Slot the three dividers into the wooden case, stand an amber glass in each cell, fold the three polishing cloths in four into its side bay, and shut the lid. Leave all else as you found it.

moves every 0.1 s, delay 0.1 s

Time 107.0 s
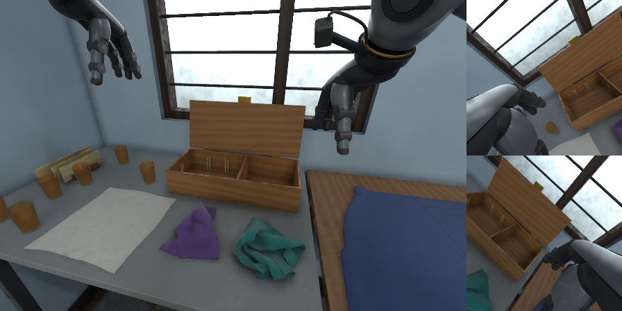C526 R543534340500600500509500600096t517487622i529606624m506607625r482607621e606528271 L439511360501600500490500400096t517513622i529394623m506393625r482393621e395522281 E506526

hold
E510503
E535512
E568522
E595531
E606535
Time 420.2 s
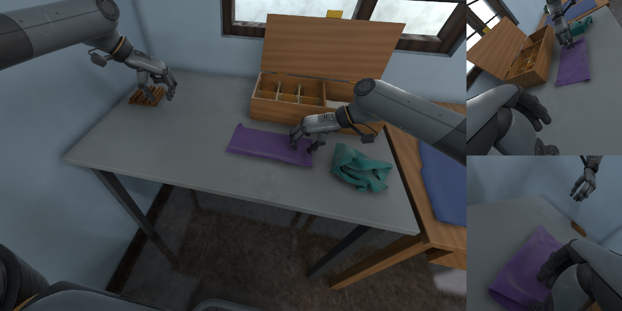C549 R554622365484599504404483523035t516517625i525568624m506568625r487540567e606559277 L443589386500600500406500467031t517477623i526429625m506429625r487459566e394534297 E512549

R488485498499500494500i501506500m500506500
R482485497499500494500t500503499
R474488495498500495500t500502500
R467490494499500496500
R462492493499500496500t500501500
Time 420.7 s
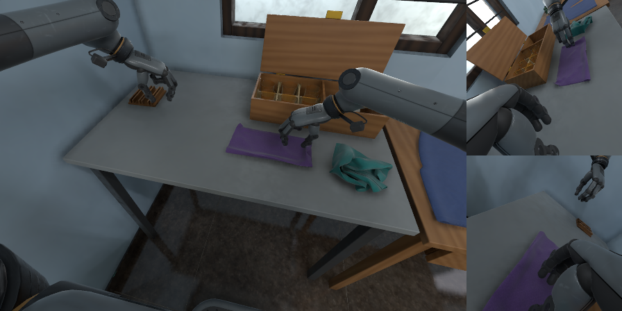C549 R542615363494600502403493523039t517518624i526574624m506574625r487540567e605552280 L443590386500600500406500467031t517477623i526429625m506429625r487459566e394534297 E512549

R459493493499500496500e487487511
R458494494499500496500
R458496494499500496500
R458499495500500497500
R457502496500500497500
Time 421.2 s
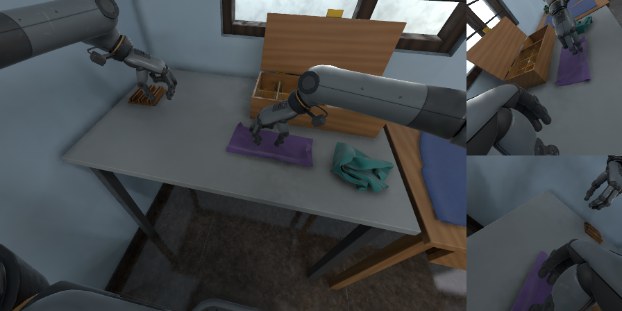C549 R520612360501600500403501523039t517519623i526574624m506574625r487540567e596546287 L443589387500600500406500467031t517477623i526429625m506429625r487459566e394534297 E512549

R458503498499500497500e474494516
R460504499499500497500e473495515
R464504499500500498500e475497513
R468504499500500498500
R474503499
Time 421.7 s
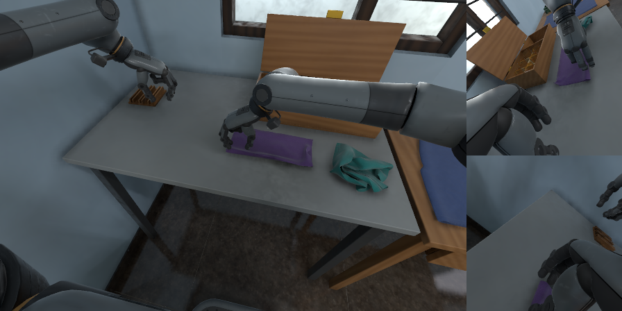C549 R499615359507600498403507523039t517519623i526574624m506574625r487540567e581545295 L443589387500600500406500467031t517477623i526429625m506429625r487459566e394534297 E512549

R479502499500500499500
R487502500
hold
hold
hold
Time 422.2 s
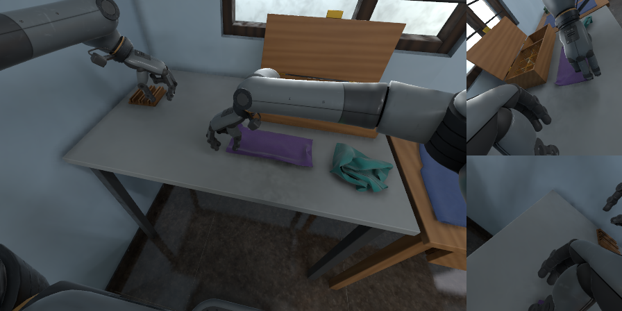C549 R493615359508600498403508523039t517519623i526574624m506574625r487540567e576546297 L443589387500600500406500467031t517477623i526429625m506429625r487459566e394534297 E512549

hold
hold
B507500500
B521500500
R501501502 B535500499
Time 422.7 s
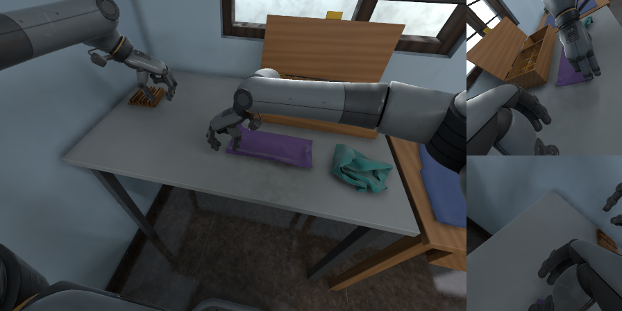C548 R493615359508600499403508523039t517519623i526574624m506574625r487540567e577546299 L443588387501600501406501467031t517477623i526429625m506429625r487459566e394534299 E512549

B541500499
B538500499
B527500499
L499496495501500500500
hold
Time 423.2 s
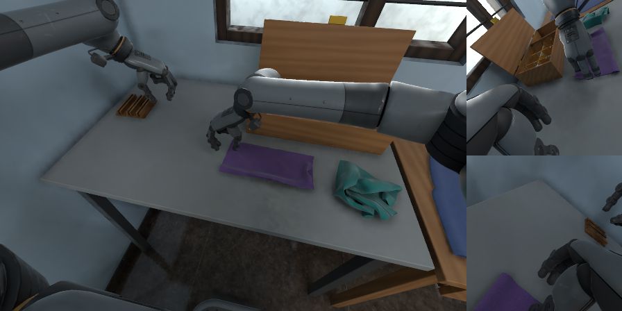C549 R492616358507600497403508523039t517519623i526574624m506574625r487540567e576545294 L443590386500600499406500467031t517477623i526429625m506429625r487459566e394534294 E512549

hold
hold
hold
hold
hold
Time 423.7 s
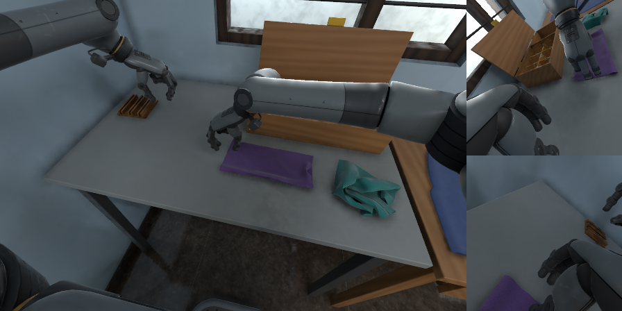C549 R493616358508600498403508523039t517519623i526574624m506574625r487540567e576546296 L443590386500600500406500467031t517477623i526429625m506429625r487459566e394534296 E512549

hold
hold
hold
R503504501
R505507500
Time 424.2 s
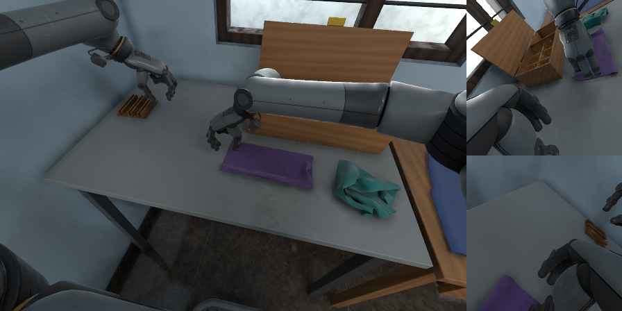C549 R493616359508600498403508523039t517519623i526574624m506574625r487540567e577546297 L443589386500600500406500467031t517477623i526429625m506429625r487459566e394534297 E512549

R508509500
R509511500500500501500
R508512501
R506511500
R503509500
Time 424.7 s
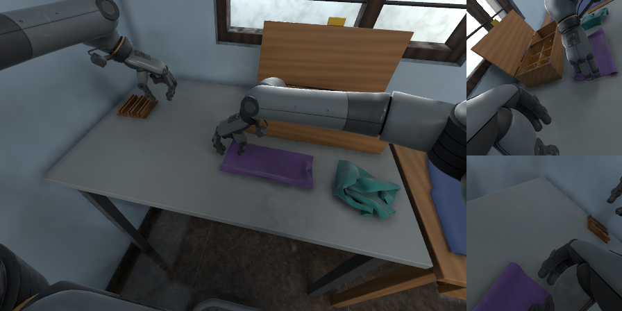C549 R497622359507600498403507523039t517519623i526574624m506574625r487540567e579549296 L443589386500600500406500467031t517477623i526429625m506429625r487459566e394534297 E512549

R501508500
R500507500
R500505500
R500503500
R500503500
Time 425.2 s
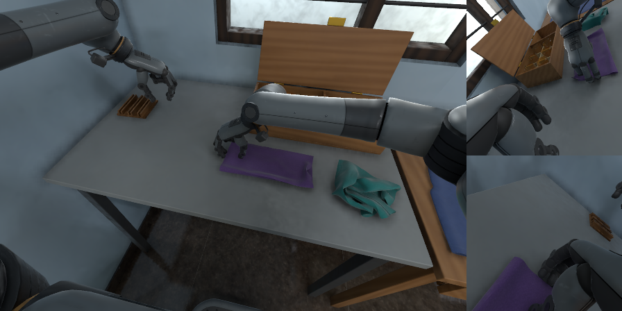C549 R497625359506600498403507523038t517519623i526574624m506574624r487540567e579551297 L443589387500600500406500467031t517477623i526429625m506429625r487459566e394534297 E512549

R501504500
R501504500
Ri500501501
hold
Ri500502501m500502501
Rm500501500
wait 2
Rt500503500i500499500m500497500
Rt500506500i500497500
Rt501513498i499493499m500494499r500500497
R501504500500500498500t502522495i499488498m500490497
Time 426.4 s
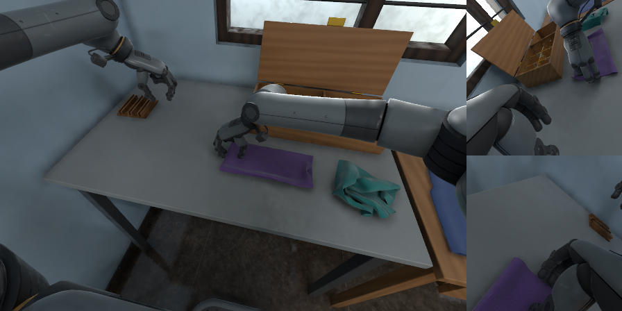C549 R497625359506600498403506523033t517523623i526572625m506572624r487540567e579552297 L443589387500600500406500467031t517477623i526429625m506429625r487459566e394534297 E512549

Rt502524493i499485497m500488496r500500497
Rt502519494i499487497m500489497r500500497
R502502500499500498500t501511496i499491498m500492498r500500497
Rt500505499r500500497
Rt500500501i500496500m500498501r500500497
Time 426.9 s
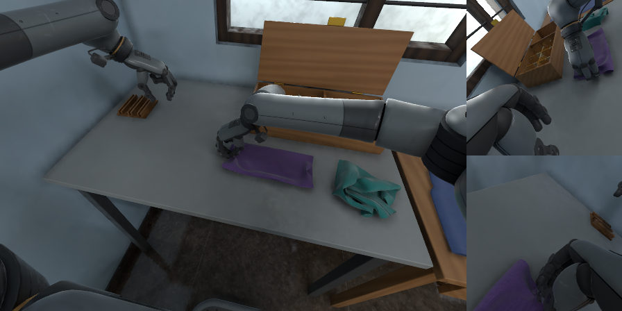C549 R497626359508600498403509523000t519547617i524557622m506557620r487540561e578551297 L443589386500600500406500467031t517477623i526429625m506429625r487459566e394534297 E512549

Rt500497502i500498500m500501502
Rt500495503i500499501m500501502r500501497
Rt499494503m500502502
Rt499493503i500500501
Rm500502502r500501500
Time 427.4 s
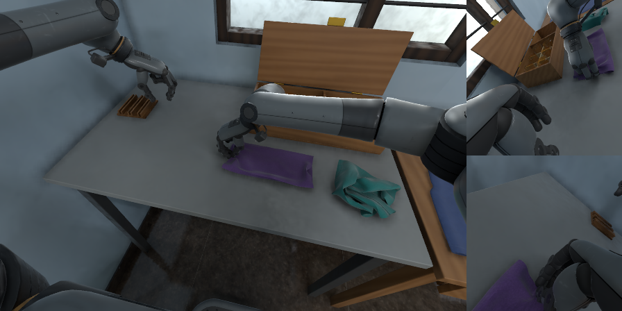C549 R497625359508600498403509523000t518542621i524556623m506557622r487541557e578551297 L443589387500600500406500467031t517477623i526429625m506429625r487459566e394534297 E512549

Rt500495502i500501501r500500502
Rm500503502r500500503
R500503500t500497501i500502501r500499503
Rt500497501i500503501r500499504
Rt500499501i500502501r500499507
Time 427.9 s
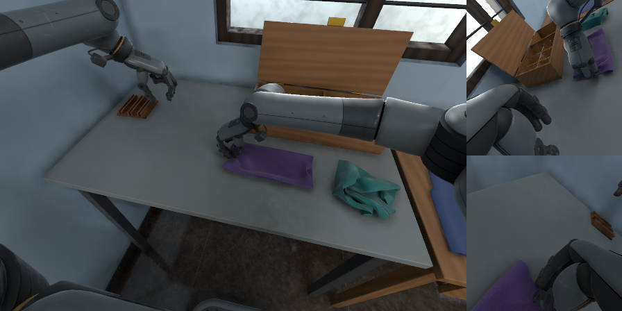C549 R497625359508600498403509523003t517537623i524556624m506556623r487541560e578551297 L443589387500600500406500467031t517477623i526429625m506429625r487459566e394534297 E512549

R500504500t500503499i500500501m500501501r500500505
Rt501508497i500498499m500499500r500501500
Rt501508497i500498499m500498500r500500497
Rt501512496i500495498m500496499r500500497
R501503499t502517493i499491497m500493497r500500497
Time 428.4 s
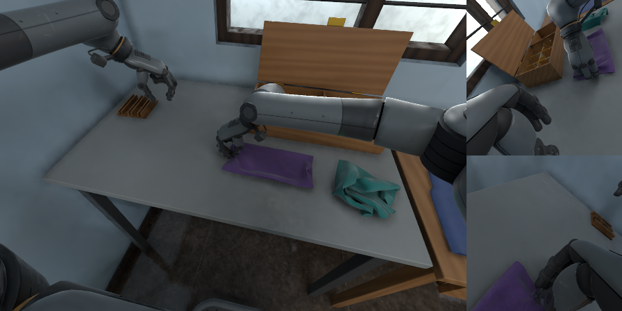C549 R497625359508600498403509523000t518542621i524554623m506554622r487541563e578551297 L443589387500600500406500467031t517477623i526429625m506429625r487459566e394534297 E512549

Rt502518492i499490496m500493497r500500497
Rt503516493
Ri499489496m500495498r500500497
Rt503516493
Rm500494497r500501498
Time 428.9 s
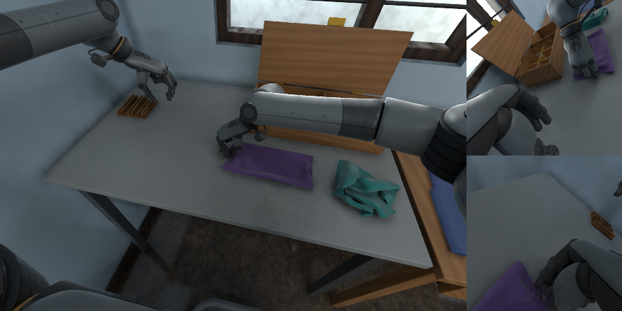C549 R497625359508600498403509523000t517547620i524554624m506551621r487541559e578551297 L443589387500600500406500467031t517477623i526429625m506429625r487459566e394534297 E512549

Ri499488495r500501498
Rt503516492
Rr500501499
hold
R501503499
R501501499
R501498499
R502494499
R502490499e502492500
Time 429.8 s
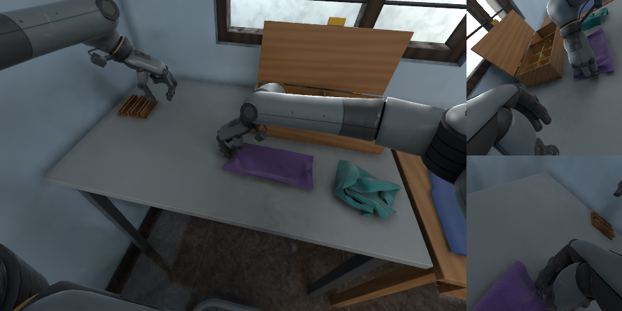C549 R497625359509600498403509523000t517547620i524554624m506551622r486542557e579551296 L443589386500600500406500467031t517477623i526429625m506429625r487459566e394534297 E512549

R502489500t503516492m500494497e501491500
R502490500
R501492499
R501494499i499487495
R501495500
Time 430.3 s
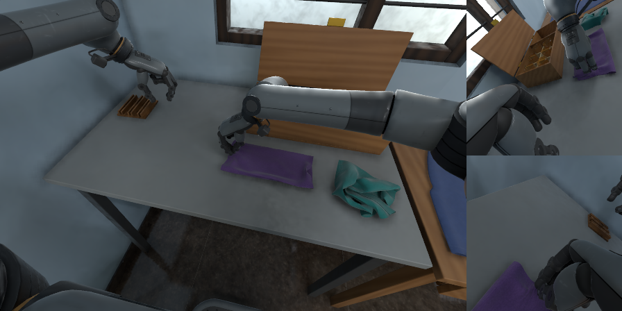C549 R498620359509600498403509523000t517547620i524554624m506551622r486542557e580548296 L443590386500600500406500467031t517477623i526429625m506429625r487459566e394534297 E512549

R500496500t503514493i499488495r500501499
Rt502507497i499493497m500498499r500501498
Rt500499500i500497499m500502501r500501498
Rt500493502i500500501m500505503
R501500500r500499502
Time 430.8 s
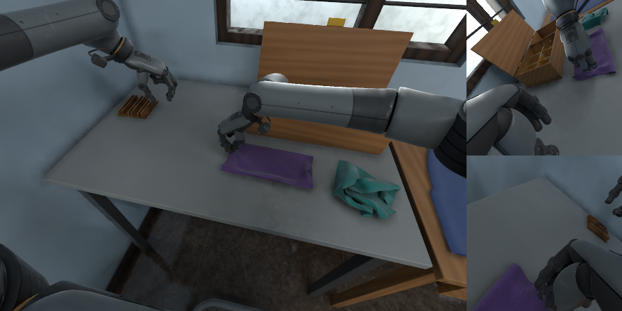C549 R498619359509600498403509523000t517546621i524555625m506552622r486543555e580547296 L443590386500600500406500467031t517477623i526429625m506429625r487459566e394534297 E512549

Rr500499504
Rt500502499i500498498m500499499r500498505
Rt501513495i499493496m500494497
Rt503522490i499488494m500489494r500500501
Rt503518492i499490496m500492496r500501498
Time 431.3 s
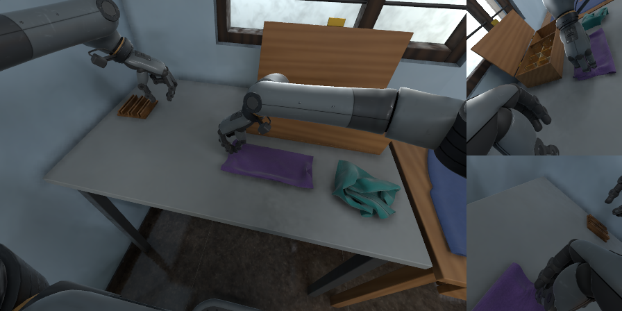C549 R499619359509600498403509523000t516544621i524553624m506553623r487541560e580547296 L443590386500600500406500467031t517477623i526429625m506429625r487459566e394534297 E512549

Rt500491502i500502501m500502502r500499505
Rt500494503i500499502m500500503r500498508
R501500500t500489502i500505501m500506502r500498507
R506499499
R511497497t500497500i500505500m500503499r500500501
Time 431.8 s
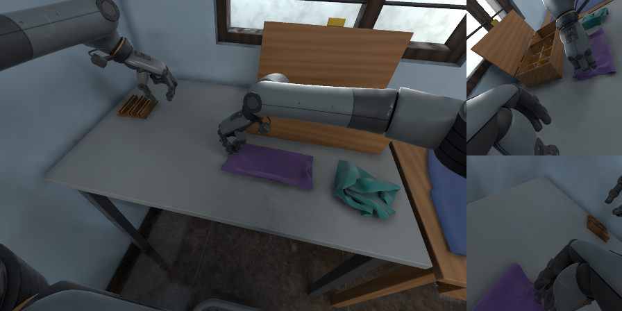C549 R499619359509600498403509523001t516537623i524555626m506555625r487540566e581547296 L443590386500600500406500467031t517477623i526429625m506429625r487459566e394534297 E512549

R515496495501500501500t500495501i501506500m500506500
R517497495501500502500t500497501i500503500m500504500
R519497495500500502500t500492500i501507499m500509500
R521497494500500502500t501499500i500501499m500502500
R523498494500500502500t501495500i501506499m500506500e519497488
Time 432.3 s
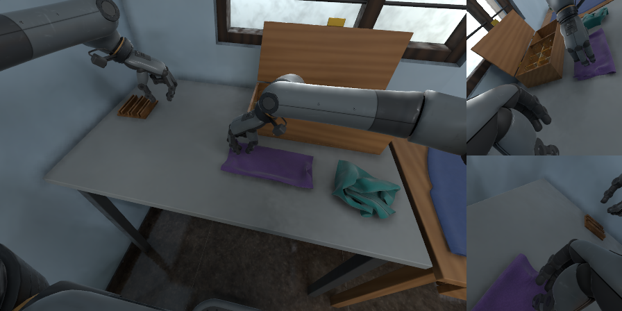C549 R508617356506600499403506523017t516530623i525563625m506564624r487540567e591547291 L443590386500600500406500467031t517477623i526429625m506429625r487459566e394534297 E512549

R524499494500500502500t500498500i500502500m500502500e518497488
R524500494500499502500t500492500i501508500m500507500
R524502494500500502500t500497500i500502500m500502500
R522504495500500502500t500493500i501506500m500506500
R518505496t500498500i500501500m500502500
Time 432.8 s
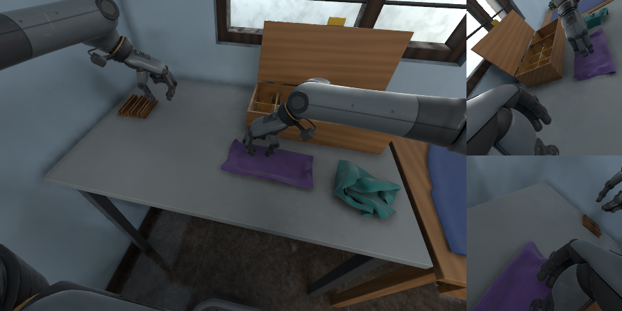C549 R521617353502600500403502523028t517524623i526569624m506569625r487540567e601547284 L443589387500600500406500467031t517477623i526429625m506429625r487459566e394534297 E512549

R512506497t500493500i501507500m500507500
R507506498500500500500t500498500i500502500m500502500
R503506499t500493500i501507500m500506500
R501506500t500493500i501507500m500507500
Rm500506500
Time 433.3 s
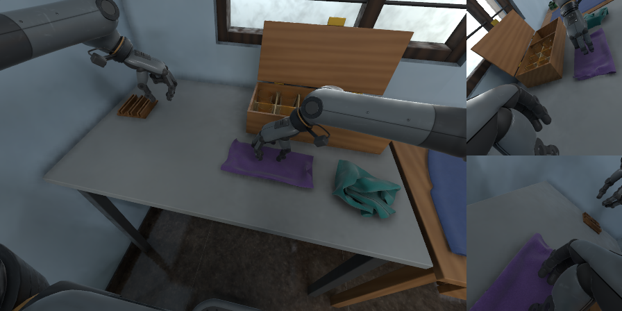C549 R526620352501600500403501523042t517517623i526576625m506576625r487540567e603549282 L443589386500600500406500467031t517477623i526429625m506429625r487459566e394534297 E512549

R500501500
Ri500501500
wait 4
R499500500
hold
hold
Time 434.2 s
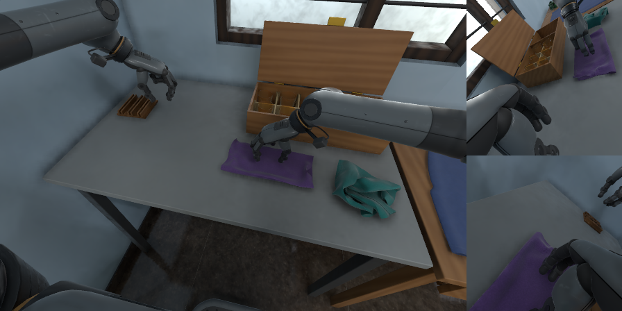C549 R526621352501600499403501523052t517512623i527581624m506581625r487540567e602549282 L443589386500600500406500467031t517477623i526429625m506429625r487459566e394534297 E512549

hold
R500501500
R500503500500500501500
R501506499
R501507499501500501500
R500506499501500501500
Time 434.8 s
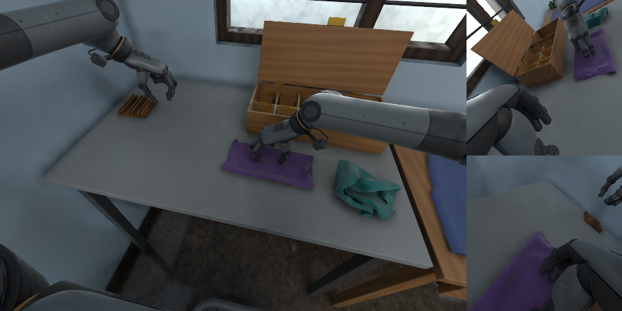C549 R526623352500600500403500523052t517512623i527581624m506581625r487540567e603550282 L443589386500600500406500467031t517477623i526429625m506429625r487459566e394534297 E512549

R500504499500500501500
R500503500e499500501
R500503500e499499501
R500502500e500499501
R500502499
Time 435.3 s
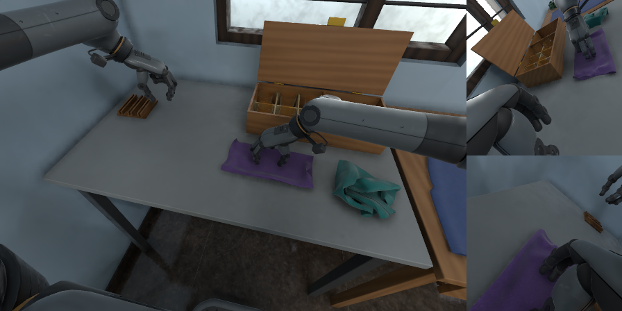C549 R526625352499600500403499523052t517512623i527581624m506581625r487540567e603551282 L443589386500600500406500467031t517477623i526429625m506429625r487459566e394534297 E512549

R500502499
R500502500
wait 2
Rt500502500i500498500m500499500
Rt500505500m500498500r500500499
Rt501510499i500495500m500495499r500500497
Rt501514499i500494500m500494499
Rt501514499i499493500m500493499r500500497
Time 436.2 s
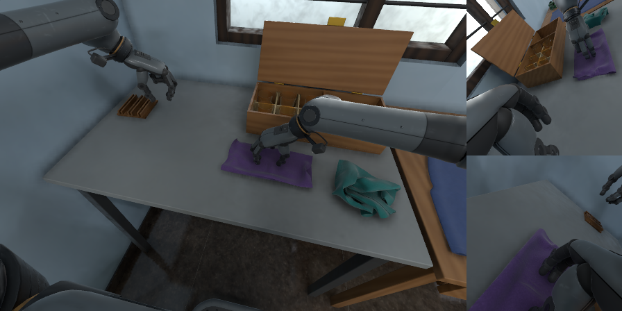C549 R526625352499600500403499523040t517520623i526577625m506576624r487540564e602551282 L443589387500600500406500467031t517477623i526429625m506429625r487459566e394534297 E512549

R500502499t501510499i500494499m500494499r500500497
Ri500495499r500500497
Rt500501500i500497500m500497500r500500497
R500502500t500499501
Rt499497501m500500501r500500501
Rt499494501i500501500m500502501r500500504
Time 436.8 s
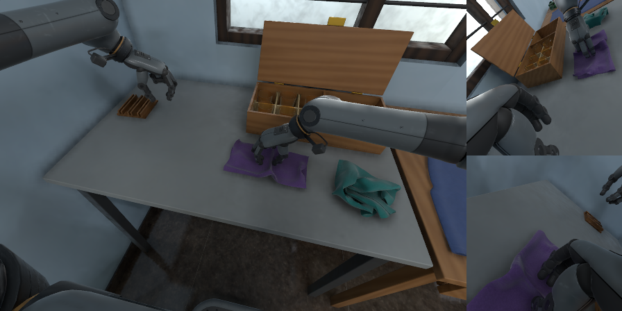C549 R526625352499600500403499523025t518528622i526570624m506570623r487540560e603551282 L443589387500600500406500467031t517477623i526429625m506429625r487459566e394534297 E512549

Rt499495501i500500501m500501501r500500506
Rt499495501
Rt499498501i500498500m500498500
Rt500502500
Rt501509499i500495499m500496499r500501498
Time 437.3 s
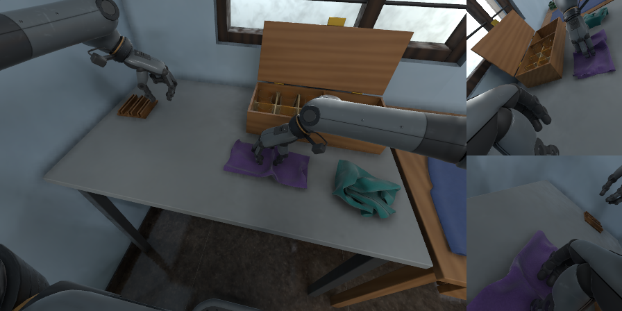C549 R526625352499600500403499523028t517525623i526570625m506570624r487540566e603551282 L443589387500600500406500467031t517477623i526429625m506429625r487459566e394534297 E512549

Rt501513497i500494498m500494498r500500497
Rt501510498i500495499m500496499
Rt500504499r500500497
R499502499t500498501i500500501m500501501r500500497
Rt500497501
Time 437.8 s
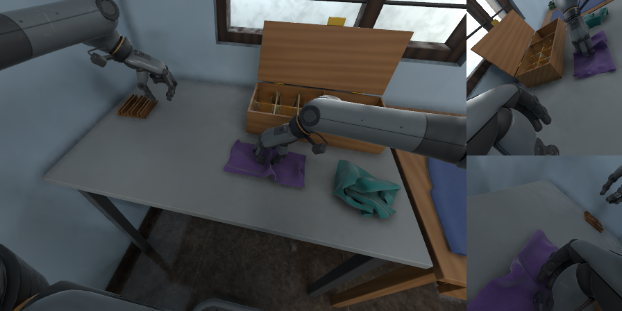C549 R526625352499600500403499523014t518535622i525565624m506565623r487540562e602551282 L443589387500600500406500467031t517477623i526429625m506429625r487459566e394534297 E512549

Rt500497501r500501498
hold
R500503500t499497501r500501501
Rt499496501m500499501r500499507
R501504499t500499500m500500501r500499506
Rt500503500i500498500m500498500r500500502
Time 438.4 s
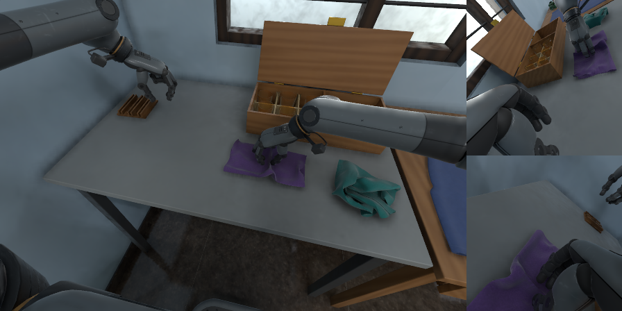C549 R526625352499600500403499523016t517532622i525565624m506565624r487540564e603551282 L443589387500600500406500467031t517477623i526429625m506429625r487459566e394534297 E512549

Rt500507498i500496499m500497498r500500497
Rt501509498i500495499m500496498
Rt501514496i499492498m500494498r500500497
Rt502514495i499492498m500494498r500500497
R500503500t502516494i499491497m500492498
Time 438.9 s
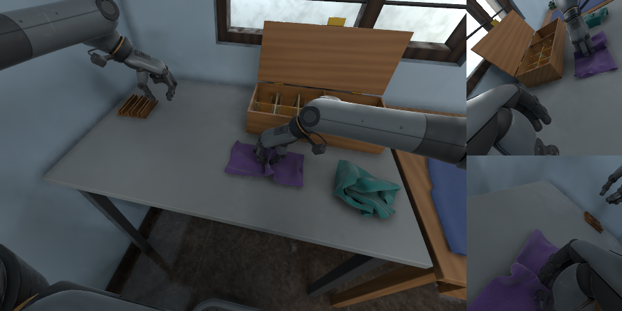C549 R526625352499600500403499523003t518541620i525561623m506561622r487540562e603551282 L443589387500600500406500467031t517477623i526429625m506429625r487459566e394534297 E512549

Rt502515494i499490497m500492497r500500497
Rt502516494i499489497m500492497
Rt502516493m500491497r500501498
Rt502517492i499488496m500491496r500501498
Rt502518492i499487496m500490496
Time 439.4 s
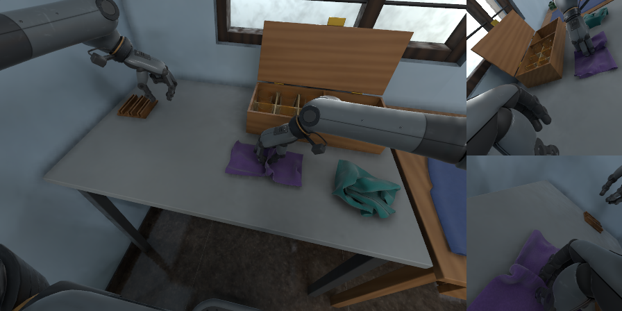C549 R526625352499600500403499523001t518542621i525560624m506559623r487541557e603551282 L443589387500600500406500467031t517477623i526429625m506429625r487459566e394534297 E512549

Rr500501499
Rr500501499
Rt502519492m500490496
Ri499487495
hold
Rt502520491m500489495
Ri499486495
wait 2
R501502499
R501499499
R500495500
R500492500
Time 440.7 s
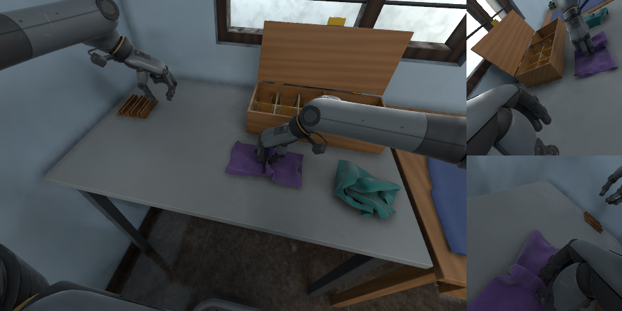C549 R526624352499600500403499523001t518542621i525560625m506558624r486542556e603550282 L443589386500600500406500467031t517477623i526429625m506429625r487459566e394534297 E512549

R500490500
R501490500
R501490500
R500490500
R499490500
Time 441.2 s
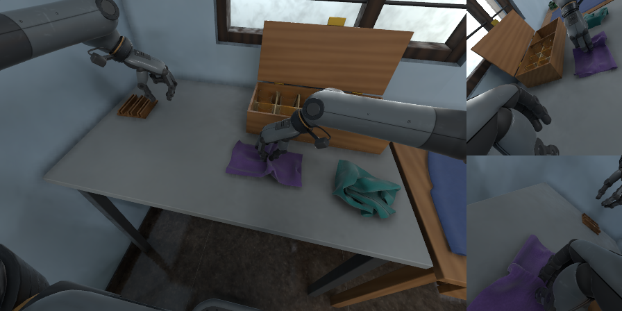C549 R526619352499600500403499523001t518542621i525560625m506558624r486542556e603548281 L443589386500600500406500467031t517477623i526429625m506429625r487459566e394534297 E512549

R500492500
R500494500
R500496499
hold
hold
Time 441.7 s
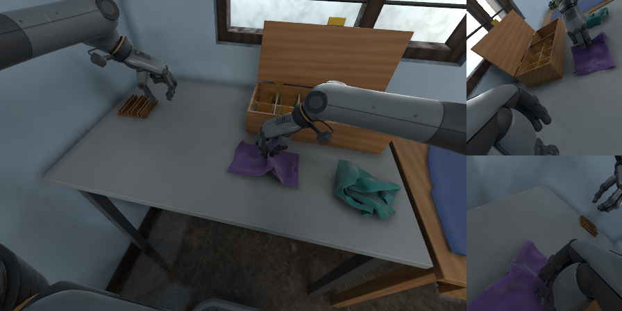C549 R526616352499600500403499523001t518542621i525560625m506558624r486542556e604547281 L443589386500600500406500467031t517477623i526429625m506429625r487459566e394534297 E512549

hold
R500495500
R500490500
R500486500e500491499
R500484500e500490499
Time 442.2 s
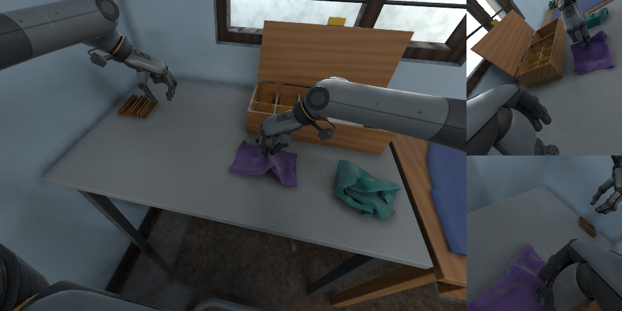C549 R526612352499600500403499523001t518542621i525560625m506558624r486542556e604545280 L443589386500600500406500467031t517477623i526429625m506429625r487459566e394534297 E512549

R500483500e501492498
R500483500e501493498
R500482500e500492499
R500481500
R500482500
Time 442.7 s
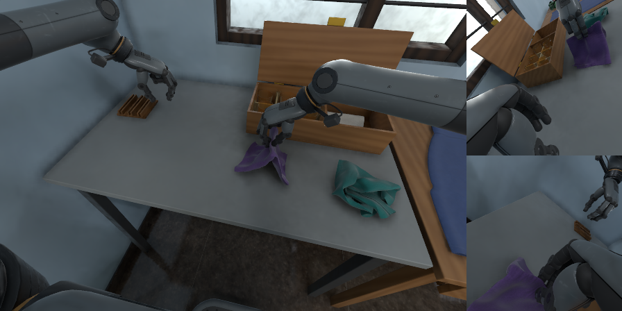C549 R526602352499600500403499523001t518542621i525560625m506558624r486542556e604541279 L443589386500600500406500467031t517477623i526429625m506429625r487459566e394534297 E512549

R500482500
R501483500
R502483500500501500500
R503483500500503500500
R504483500500504500500
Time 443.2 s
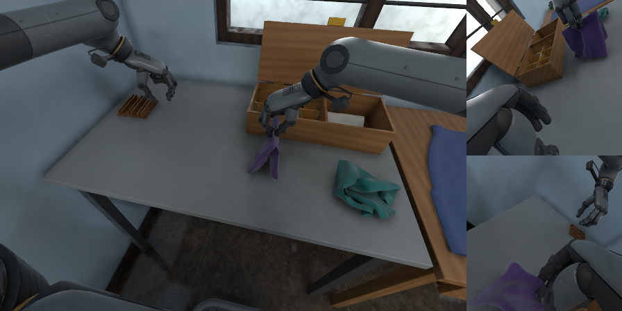C549 R527593352499600500403499525001t517542621i525560625m506558624r486542556e605538278 L443589386500600500406500467031t517477623i526429625m506429625r487459566e394534297 E512549

R505483500500504499500
R505484500500505499500e502488494
R504486500500505500500
R504487500499504500500
R503489500
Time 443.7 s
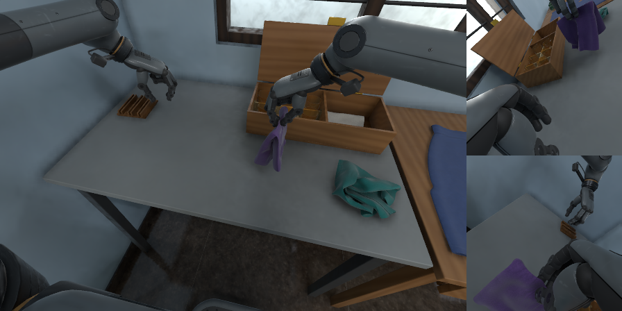C549 R529584352500600500406500533001t517542621i525560625m506558624r486542556e606533275 L443589386500600500406500467031t517477623i526429625m506429625r487459566e394534297 E512549

R502492500500501500500
R501496500
hold
hold
hold
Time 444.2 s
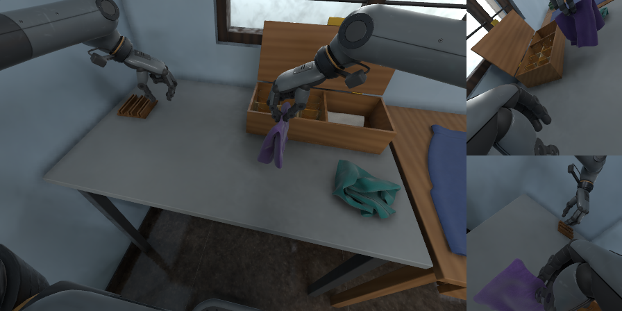C549 R530582352500600500406500534001t517542621i525560625m506558624r486542556e606532275 L443589386500600500406500467031t517477623i526429625m506429625r487459566e394534297 E512549

hold
hold
hold
hold
hold
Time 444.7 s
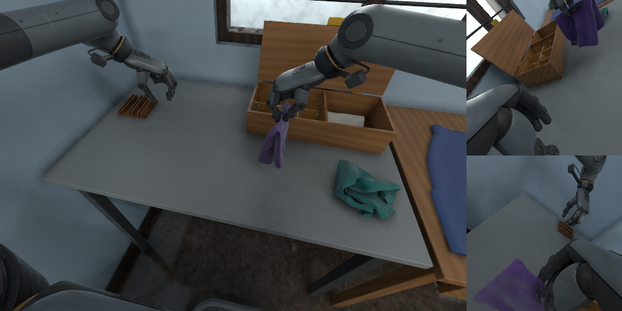C549 R530582352500600500406500534001t517542621i525560625m506558624r486542556e606532275 L443589386500600500406500467031t517477623i526429625m506429625r487459566e394534297 E512549

hold
hold
hold
hold
hold
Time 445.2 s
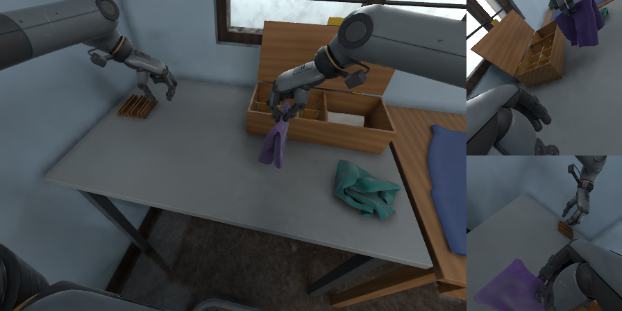C549 R530582352500600500406500534001t517542621i525560625m506558624r486542556e606532275 L443589386500600500406500467031t517477623i526429625m506429625r487459566e394534297 E512549

hold
hold
R501500500500501500500
hold
hold
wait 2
